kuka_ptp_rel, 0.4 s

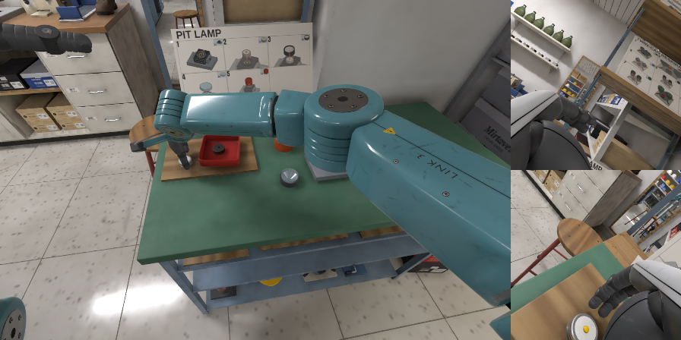R joints 100 -3 -99 55 58 -61 64, 675 52 33, 0 0 -100, 99 10 0, 52, tips 15 14 124, 21 81 126, 4 80 125. L joints 56 17 -8 142 30 -75 90, 514 103 402, 44 -90 -7, -86 -40 -31, 96, tips 15 12 123, 21 -106 124, 4 -106 125. Torso joints 183. Base. Camera 201 -21 454, 65 -18 -73, -27 -96 0

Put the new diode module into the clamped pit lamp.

R: PTP_REL {A1 -1.17, A2 -0.20, A3 1.33, A4 -0.60, A5 -1.46, A6 -0.30, A7 -0.56}
R: GRIP(45.2)
R: SET_thumb({thumb_x -0.1, thumb_y 5.6, thumb_z 0.0})
R: SET_index({index_x 0.0, index_y -5.0, index_z 0.0})
R: SET_middle({middle_x 0.0, middle_y -5.3, middle_z 0.0})
L: PTP_REL {A1 0.01, A2 0.02, A3 0.05, A4 -0.07, A5 0.07, A6 0.04, A7 -0.03}
